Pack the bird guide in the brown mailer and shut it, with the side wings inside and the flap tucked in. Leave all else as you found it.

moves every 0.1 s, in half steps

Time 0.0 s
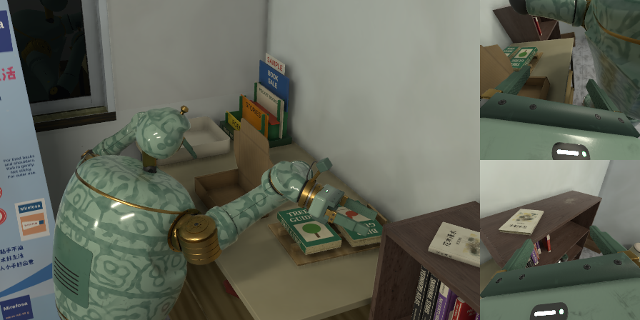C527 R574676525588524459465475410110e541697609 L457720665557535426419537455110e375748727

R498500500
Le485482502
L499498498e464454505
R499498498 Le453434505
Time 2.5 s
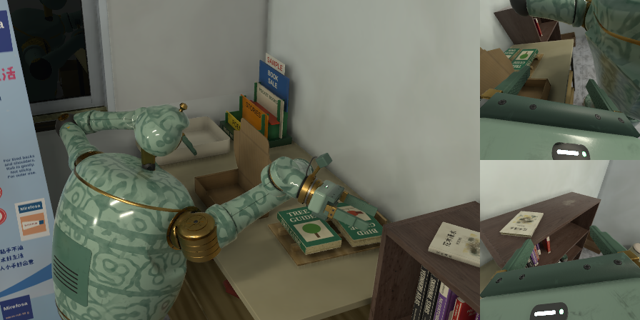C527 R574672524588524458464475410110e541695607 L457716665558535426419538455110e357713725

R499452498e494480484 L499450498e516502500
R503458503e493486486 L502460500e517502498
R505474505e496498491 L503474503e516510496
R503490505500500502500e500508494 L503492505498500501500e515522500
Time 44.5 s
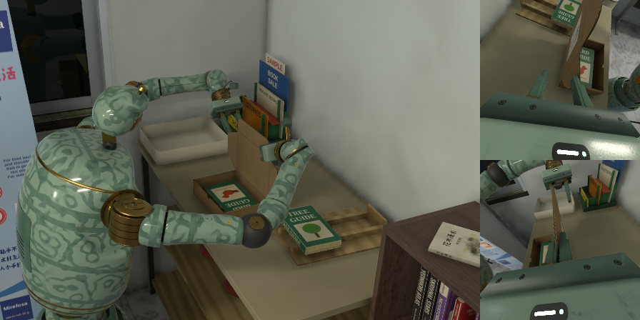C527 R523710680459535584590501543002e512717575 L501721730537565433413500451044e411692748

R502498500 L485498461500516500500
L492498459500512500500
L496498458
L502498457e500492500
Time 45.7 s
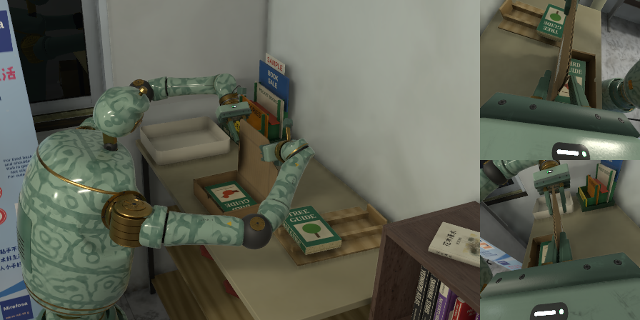C527 R524710680460535585591501542002e512717575 L507717710532565431410500457034e417689745

L504462483
L502476490
hold
hold
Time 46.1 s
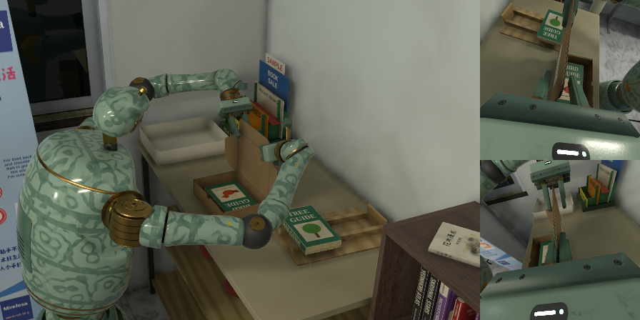C527 R524710680460535585591501542002e512717575 L508713708532565431410500457034e418687743

R498498500500500500534 L498498500498500500466
hold
hold
hold
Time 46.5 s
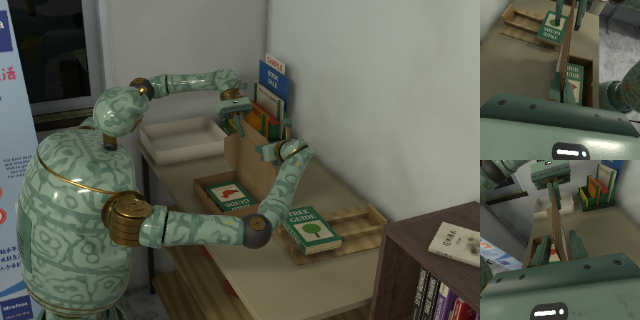C527 R524710680460535585591501542036e512717575 L508713708533564431410499457003e418687743

R502498492500500500505 L498500500
R520492460
R541486428500500500503
R562488427
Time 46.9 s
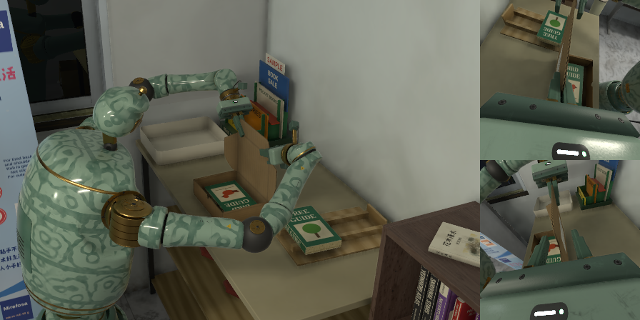C527 R530708671460534585591501542044e512716570 L508713708533564431410500457003e418687743

R573498448
R572520475
R558542490 L498500500
R529554491
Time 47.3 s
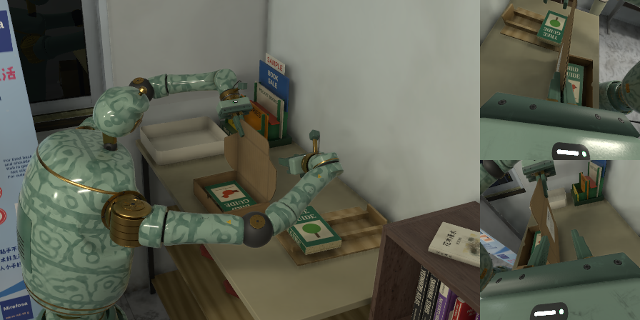C527 R543714665460534585590501543044e513714572 L508713708533564431410500457003e418687744

R499552487
R480532483
R467510484
R462498488
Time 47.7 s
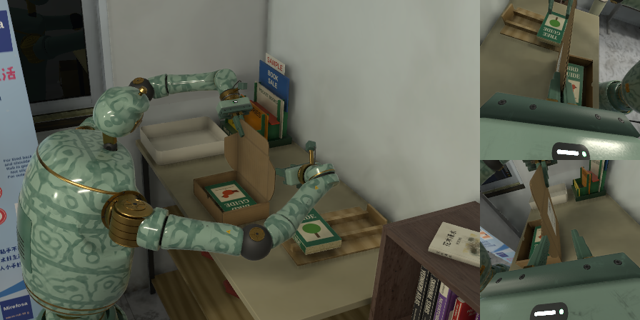C527 R539720662460535585591501542044e512719566 L508713708533564431410499457003e418687744

R460498496500500500500
R459498506
R459498516
R463498526
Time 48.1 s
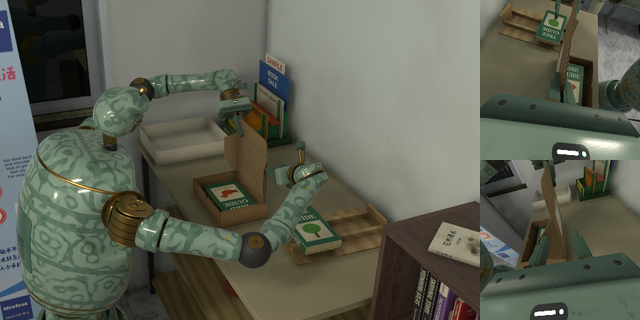C527 R532720663460535585591501542044e511722562 L507713708532564430409499458003e418687743

R467498533
R469498540
R475498541500500500490
R478498538
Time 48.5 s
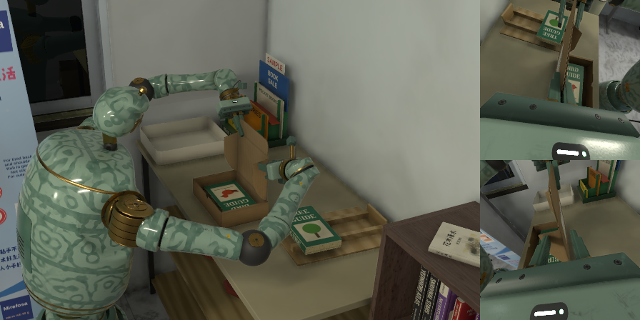C527 R526719670459535585590501543034e511723565 L507713709533564431410499457003e418687744

R484498533
R489500520
R496500509
hold
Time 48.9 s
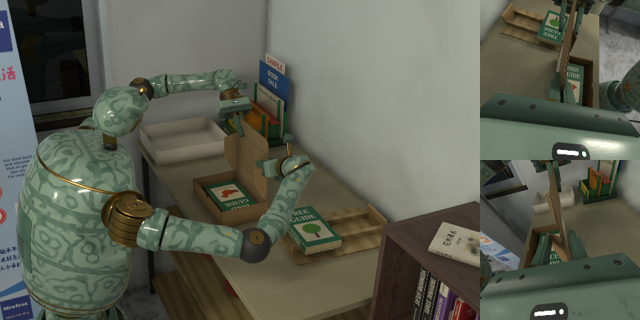C527 R524719674459535585590501543034e511723568 L507713709533564431410500457003e418687744

R500500502500502500483 L499500496500500500540
L499500496500500500540
L499500496500502500540
hold
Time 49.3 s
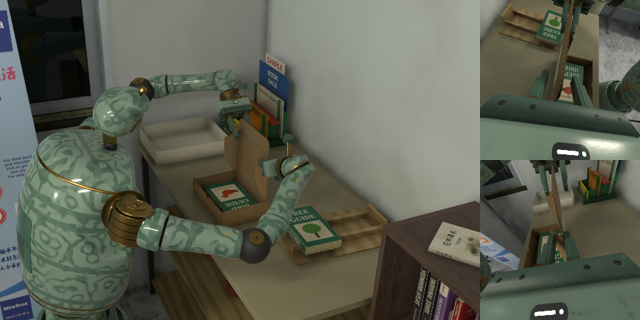C527 R524719674460535585591501542018e511723568 L508713708532564431409499458044e418687743

L497492503500498500503
L489470520500490500500
L480444540500482500500
L474430553500476500500
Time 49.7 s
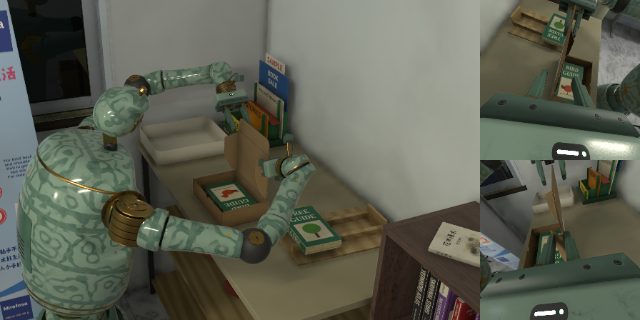C527 R525720674460535585591501542018e511723568 L505706714538564434414499450047e414685745

L474430553500476500503e455468507
L480446540500482500500e468470502
L488462524502488500500e482482500
L493484511e494494500
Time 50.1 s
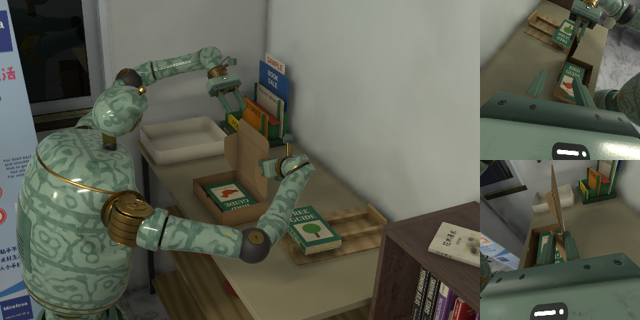C527 R524720674460535585591501542018e511723568 L502696721546565439420500439050e407679746

L497494503e494500500
Le496498499
hold
hold
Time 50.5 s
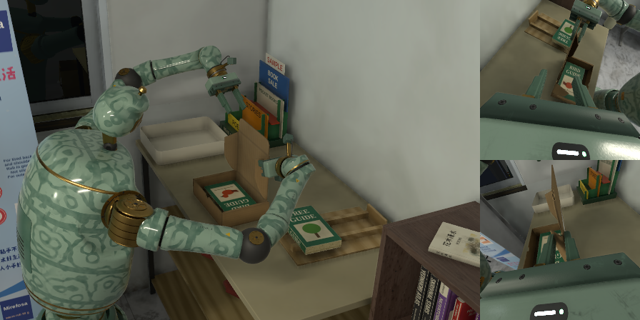C527 R524720674460535585591501542018e511723568 L502696722546565439420500439050e407679746

R498498500502500499500 L489506501500504498492
R494498499503500495500 L475518500500510498467
R489500495504500491500 L452536502501518496500
R484500492505500489500 L437552503503524495483
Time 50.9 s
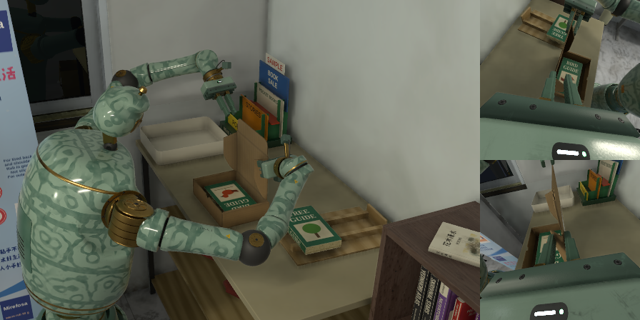C527 R523720673461534586590496542018e511724567 L495701722542564436415502447003e403681748

R482500491505502487500 L434564500504524493500
R480502491506502483500 L443570496504520493500
R480502491508500484500 L461574490504512493500
R478502490508500484500 L479574484504506493500
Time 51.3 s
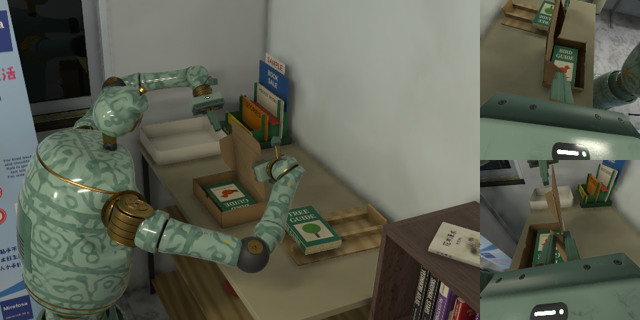C527 R519720671466534587590484542018e510726562 L485716721537564433410508457000e394690753

R480504491508500484500 L491560477504502493500
R480506491508500484500 L497542470504500493500
R480506491508500484500 L499526465504500493500
R480506491506500483500 L499520465504500493500e489502501
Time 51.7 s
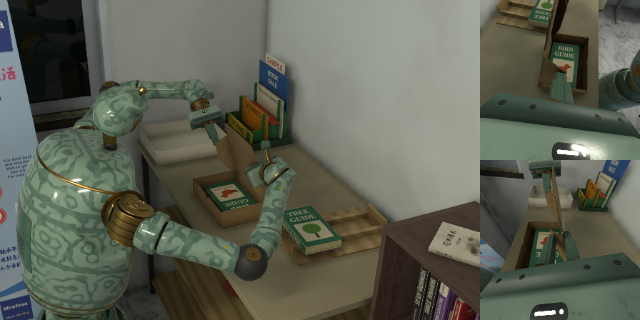C527 R515721670470533589587471540018e509729557 L484725714540564434410514458000e390694754

R478508488509500480500 L493518469504500491500
R472514487512500476500 L486520474507500487500
R467518485514500470500 L476526480508500485500
R465522485515500467500 L473528483508500484500
